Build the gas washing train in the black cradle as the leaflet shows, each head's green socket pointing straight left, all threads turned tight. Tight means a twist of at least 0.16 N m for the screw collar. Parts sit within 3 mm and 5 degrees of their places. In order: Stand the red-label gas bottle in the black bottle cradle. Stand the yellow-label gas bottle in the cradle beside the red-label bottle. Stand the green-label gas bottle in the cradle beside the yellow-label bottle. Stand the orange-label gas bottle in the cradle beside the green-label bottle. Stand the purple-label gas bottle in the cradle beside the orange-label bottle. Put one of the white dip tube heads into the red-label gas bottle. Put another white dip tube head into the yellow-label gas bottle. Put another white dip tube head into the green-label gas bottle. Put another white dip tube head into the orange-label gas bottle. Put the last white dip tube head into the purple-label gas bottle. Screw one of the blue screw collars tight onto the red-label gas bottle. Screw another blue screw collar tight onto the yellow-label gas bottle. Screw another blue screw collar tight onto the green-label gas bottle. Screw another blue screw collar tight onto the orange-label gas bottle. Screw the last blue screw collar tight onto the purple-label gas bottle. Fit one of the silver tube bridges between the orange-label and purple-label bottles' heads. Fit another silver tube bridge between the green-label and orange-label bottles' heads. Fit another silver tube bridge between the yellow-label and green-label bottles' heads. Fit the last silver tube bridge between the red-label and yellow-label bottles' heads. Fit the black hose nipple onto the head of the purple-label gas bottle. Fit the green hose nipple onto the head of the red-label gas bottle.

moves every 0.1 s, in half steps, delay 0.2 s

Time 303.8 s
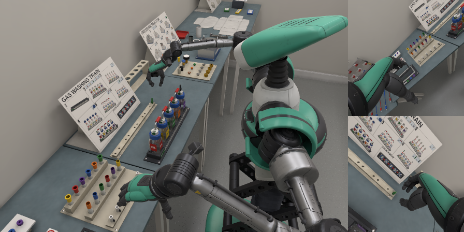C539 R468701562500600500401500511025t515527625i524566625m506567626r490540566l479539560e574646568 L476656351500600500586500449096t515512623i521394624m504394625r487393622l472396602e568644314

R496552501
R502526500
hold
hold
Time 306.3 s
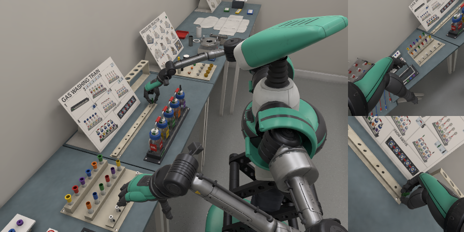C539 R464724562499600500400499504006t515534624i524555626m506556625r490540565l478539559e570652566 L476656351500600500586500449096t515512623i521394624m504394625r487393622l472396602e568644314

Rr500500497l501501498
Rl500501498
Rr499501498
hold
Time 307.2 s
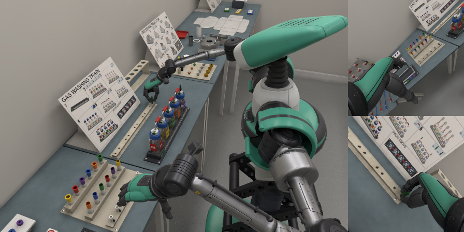C539 R464719561499600500400499504006t515535624i524555626m506556625r490541560l479540555e571651566 L476656351500600500586500449096t515512623i521394624m504394625r487393622l472396602e568644314

R508448405e496478501
R508450399500498498500e494486499
R510454397
R510452397
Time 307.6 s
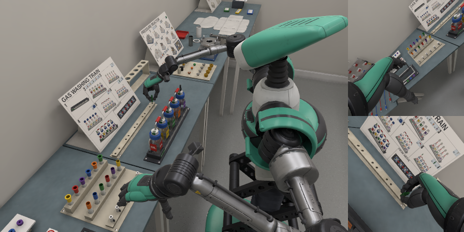C539 R466709544499600500400499503006t515535624i524555626m506556625r490541560l479540555e571647567 L476656351500600500586500449096t515512623i521394624m504394625r487393622l472396602e568644314

R509452395
R508452397
R507452395
R510452397e453484483
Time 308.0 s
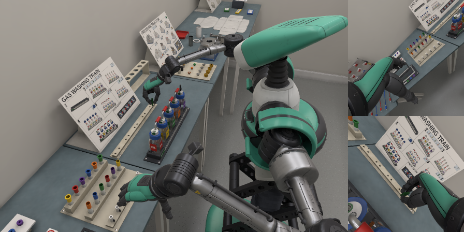C539 R468699523500600500400500503006t515535624i524555626m506556625r490541560l479540555e566646566 L476656351500600500586500449096t515512623i521394624m504394625r487393622l472396602e568644314

R510452397
R510452397
R509452395
R509450395t502505498l500500499
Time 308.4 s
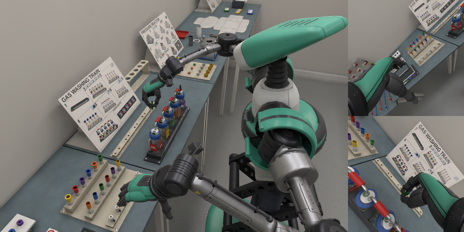C539 R470690503500600500400500503006t515535624i524555626m506556625r490541560l479540555e556643562 L476656351500600500586500449096t515512623i521394624m504394625r487393622l472396602e567644314

R509452395e433476455
R510452397e434470448
R510452397e434470442
R510476407e444484448
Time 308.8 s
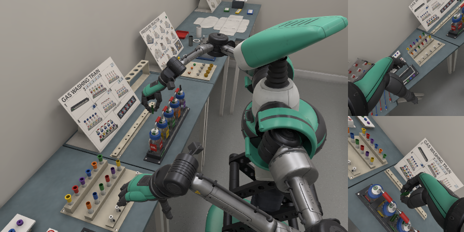C539 R472680482500600500400500503005t516535624i524555626m506556625r490541560l478540554e543639553 L476656351500600500586500449096t515512623i521394624m504394625r487393622l472396602e568644314

R507516426e456502455
R504550456e472518472
R502556481e489520490
R501542498e498518499
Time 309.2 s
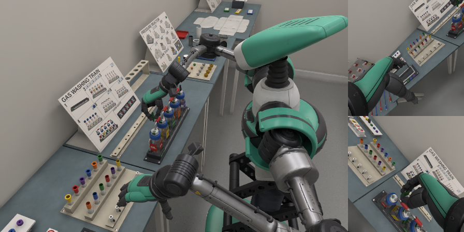C539 R473681466500600500400500503005t516535624i524555626m506556625r490541560l478540554e534638544 L476656351500600500586500449096t515512623i521394624m504394625r487393622l472396602e568644314

hold
hold
hold
hold
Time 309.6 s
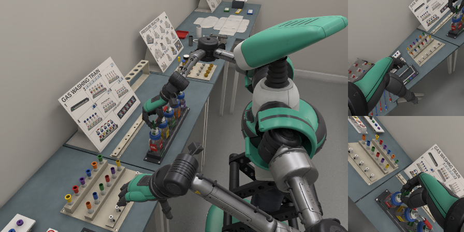C539 R473686466500600500400500503005t516535624i524555626m506556625r490541560l478540554e533640544 L476656351500600500586500449096t515512623i521394624m504394625r487393622l472396602e568644314

R500500500
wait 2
R500502500
R500506500
R500510500500502502500
R500512500
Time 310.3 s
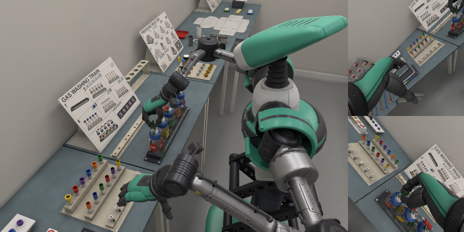C539 R473687466500600500400500503005t516535624i524555626m506556625r490541560l478540554e533641544 L476656351500600500586500449096t515512623i521394624m504394625r487393622l472396602e568644314

R500512500
R500510500
R500506500
R500504500
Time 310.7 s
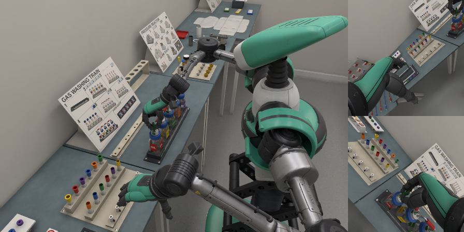C539 R473689466499600500400499504005t516535624i524555626m506556625r490541560l478540554e533642544 L476656351500600500586500449096t515512623i521394624m504394625r487393622l472396602e568644314

R500504500
hold
R500502500
R500502500
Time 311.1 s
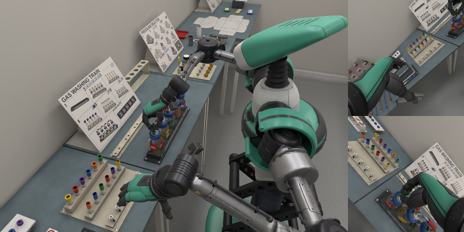C539 R473690466499600500400499504005t516535624i524555626m506556625r490541560l478540554e533642544 L476656351500600500586500449096t515512623i521394624m504394625r487393622l472396602e568644314

R500504500t500504499i499497499
R500504500
R500506500
R500506500
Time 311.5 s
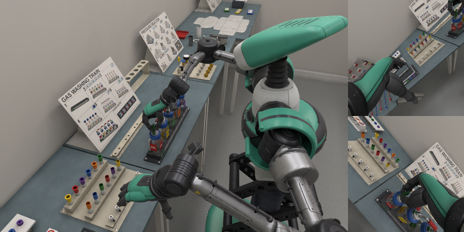C539 R473691466499600500400499504005t516535624i524555626m506556625r490541560l478540554e533643544 L476656351500600500586500449096t515512623i521394624m504394625r487393622l472396602e568644314

R502506500
R502506500t500503499i499498499m500499499
Rt500501500i500499500m500499500
Rt500499500i500501500m500501500
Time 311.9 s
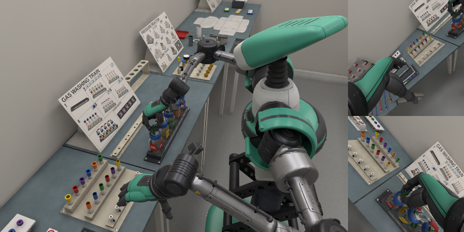C539 R473692466499600500400499504006t516535624i524555626m506556625r490541560l478540554e533643544 L476656351500600500586500449096t515512623i521394624m504394625r487393622l472396602e568644314

Rt500498500i500502500m500502500
Rt500498500i500503500m500503500
Rt500497500i500503500m500503500
Rt500493500i500510500m500508500r500500502l500500502
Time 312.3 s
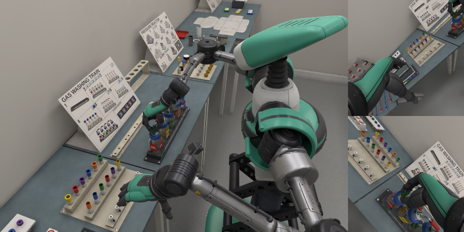C539 R473692466499600500400499504010t515533624i524557626m506558625r490541560l478540554e533643544 L476656351500600500586500449096t515512623i521394624m504394625r487393622l472396602e568644314

Rt500495500
Rt500497500
Rr500500502l500500502
Rr500500502
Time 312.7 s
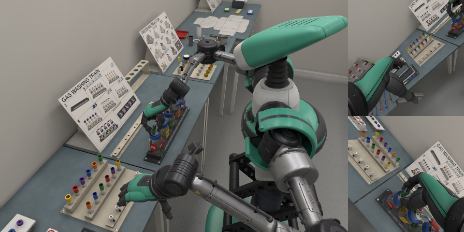C539 R473692466499600500400499504023t515527624i524566626m506566625r490541562l478540556e533643544 L476656351500600500586500449096t515512623i521394624m504394625r487393622l472396602e568644314

Rr500500502
Rr500500502l501500501
Rl501500501
hold
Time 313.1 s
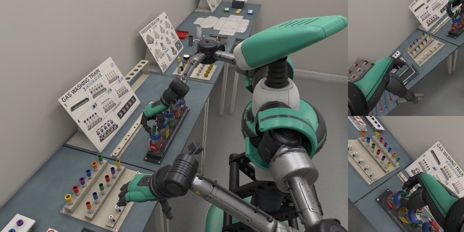C539 R473692466499600500400499504024t515527624i524567626m506566625r490541564l478540558e533643544 L476656351500600500586500449096t515512623i521394624m504394625r487393622l472396602e568644314

Rr500499501l500500501
hold
R500498502l500499501
R500482502
R500458502t500498500i500502499m500502500
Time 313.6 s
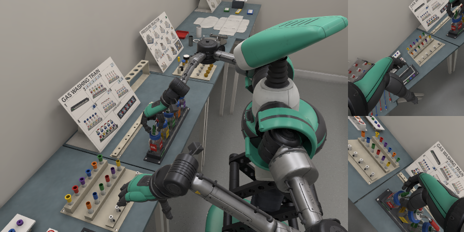C539 R473692466499600500400499504024t515527624i524567626m506566625r490540566l478540559e533643544 L476656351500600500586500449096t515512623i521394624m504394625r487393622l472396602e568644314

R502434508500504500500t500492500i500507499m500508500l501500500
R503422522500510500500i500507500e511462510
R505422546500520500500
R506430566500528498500
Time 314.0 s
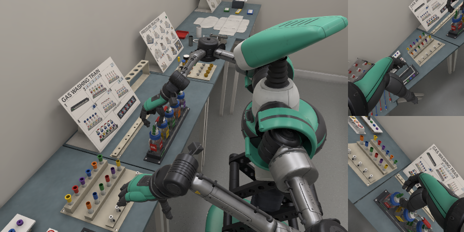C539 R473681468499600500400499507036t515521624i524572625m506572625r490540566l479539559e534639545 L476656351500600500586500449096t515512623i521394624m504394625r487393622l472396602e568644314

R507440579500532498500
R507446579500532498500
R506456566502526500500
R503466547502518500500
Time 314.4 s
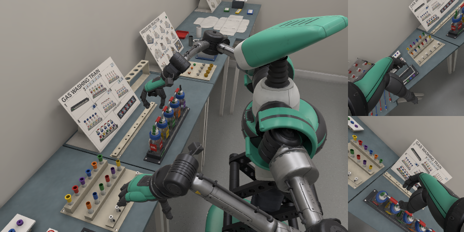C539 R474669482500600499404500527039t515519624i524574625m506574625r490540566l479539559e540634550 L476656351500600500586500449096t515512623i521394624m504394625r487393622l472396602e568644314

R502480524502510500500
R500492510
hold
hold
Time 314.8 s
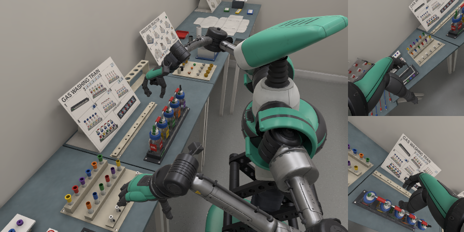C539 R475664489500600500406500535039t515519624i524574625m506574625r490540566l479539559e542632552 L476656351500600500586500449096t515512623i521394624m504394625r487393622l472396602e568644314

hold
hold
hold
hold
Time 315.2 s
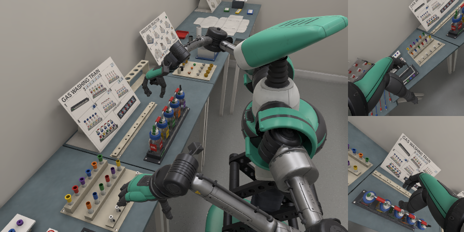C539 R475664489500600500406500535039t515519624i524574625m506574625r490540566l479539559e542632552 L476656351500600500586500449096t515512623i521394624m504394625r487393622l472396602e568644314

hold
hold
hold
